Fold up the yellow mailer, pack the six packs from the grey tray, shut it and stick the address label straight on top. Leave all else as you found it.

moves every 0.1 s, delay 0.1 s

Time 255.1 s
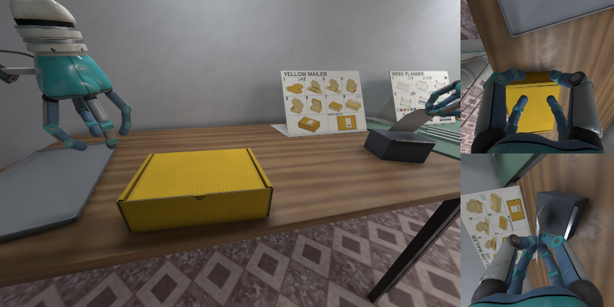C527 R641517364504567575423550459000t500494621i506500622m500506622r493500621e644455257 L443522319498599514420491559051t500533623i533500623m500468623r467500623e385475269 E489527

R501483505500500503500
R500496501500500501500 L500499499
R500499499
hold
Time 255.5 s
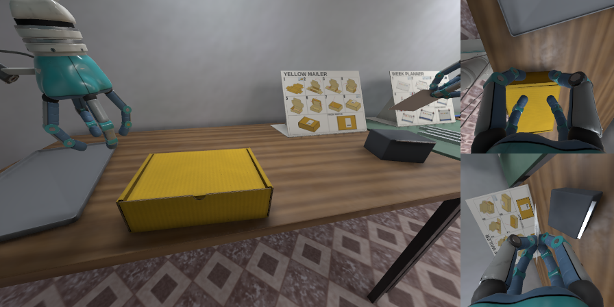C527 R642508367501566575420546461000t500494621i506500622m500506622r493500621e644454257 L443522319498599514420491559051t500533623i533500623m500468623r467500623e385475269 E489527

R501499499
R489500496500499500500 L504499509501500498500t500497499i497500499m500504499r503500499
R468501490500498500500 L510499526501501495500t500491498i488500497m500512497r512500497
R454501485500497500500 L514498537501501492500t500497499i496500499m500504499r504500499
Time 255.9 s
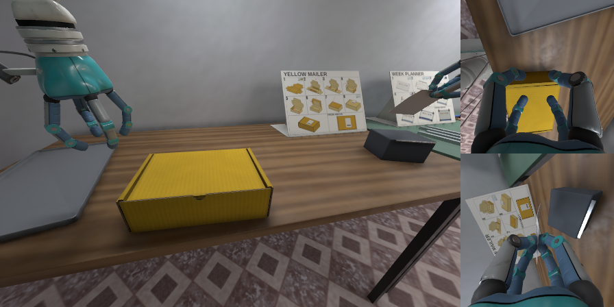C527 R640509367501566575420546460000t500494621i506500622m500506622r493500621e644453257 L443522320499599514419491559051t500532623i532500623m500468623r468500623e386476269 E489527

R450501484500497500500 L515498540502501491500t500491497i487500496m500513496r512500496
R450501484500497500500 L512499531502501493500t500503501i504500502m500496502r496500502
R449501484500496500500 L506499514m500495502
R449501484500496501500
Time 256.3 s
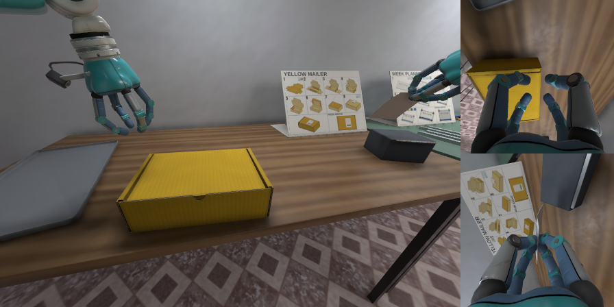C527 R619510360498566575423546457000t500494621i506500623m500506622r493500621e644452255 L449522336511598515420500560033t500525621i523500621m500478621r477500620e394477275 E489527

R449501484500497501500e499505508 L500498499
R450501484500497500500
R450501484500496500500
R450501484500496500500
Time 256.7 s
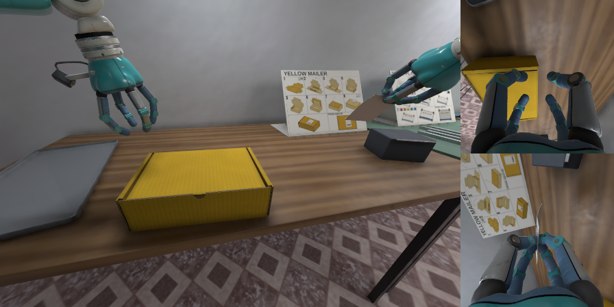C527 R596510353494566575425546453000t500494622i506500623m500506622r493500621e643454259 L450522337511598516420500560045t500530623i529500623m500471623r471500623e395477275 E489527

R450501484500497500500
R450501485500497500500e489521529
R451501485500496500500e487520530
R450501484500496500500e482522534
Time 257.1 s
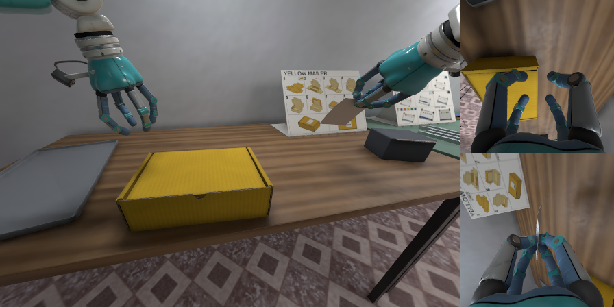C527 R574511347490566574427546449000t500494622i506500623m500506622r493500621e640462270 L450521337511598516420500560045t500530623i529500623m500471623r470500623e395477275 E489527

R450501484500497500500e476523537
R450502484500497500500
R450502485500496500500
R450501485500496501500
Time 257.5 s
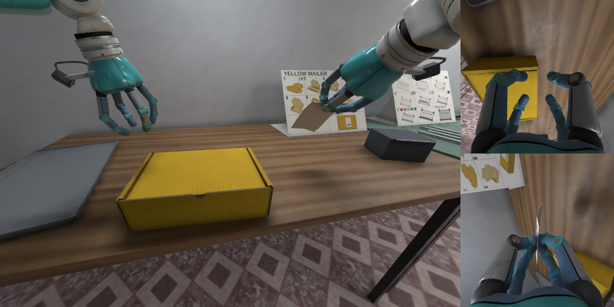C527 R551513340487567573430546445000t500494622i506500623m500506622r493500621e629472286 L449522337511598516420500560045t500530623i529500623m500471623r470500623e395477275 E489527

R450501484501497501500e457519533
R450501484501497500500e452515531
R450501485500497500500e449514527
R450501485500497500500e448513523
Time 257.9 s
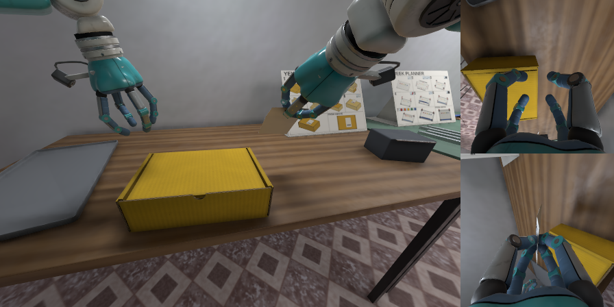C527 R529514333482566573433546442000t500494622i506500623m500506622r493500621e610481300 L450522337511598516420500560045t500530623i529500623m500471623r470500623e395477275 E489527

R450501484500496500500e447511518
R450501484500496500500e447509514
R450501484500497500500e447507510
R450502484500497500500e448506506
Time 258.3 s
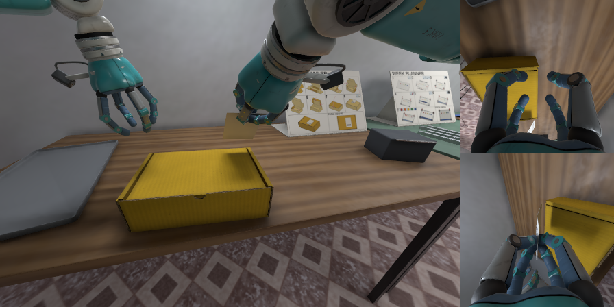C527 R506515326479566572436546438000t500494622i506500622m500506622r493500621e587486309 L450522337511598516420500560045t500530623i529500623m500471623r470500623e395477275 E489527

R450501484500496501500e451495504
R462501487e463488503
R483499494500499500500t500508495i483500489m500483488r515500490
Rt500507496i484500490m500484489r514500491
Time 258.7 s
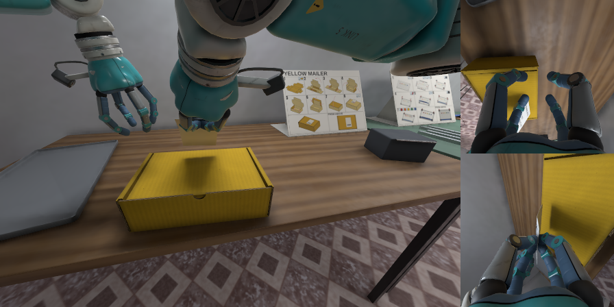C527 R486516320475566571439546436000t500494622i506500622m500506622r493500621e566484311 L450522337511598516420500560045t500530623i529500623m500471623r470500623e395477275 E489527

hold
hold
R503506499
R507513500
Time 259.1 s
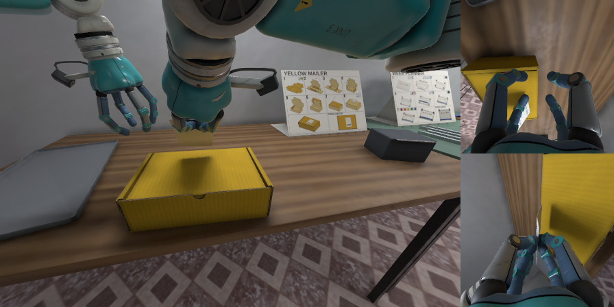C527 R485516320475566570439546435000t500494622i506500622m500506622r493500621e565484311 L450522337511598516420500560045t500530623i529500623m500471623r470500623e395477275 E489527

R508516499
R506515497 L504499499
R503515493 L522503499497500502500
R502514491 L543507500494500505500
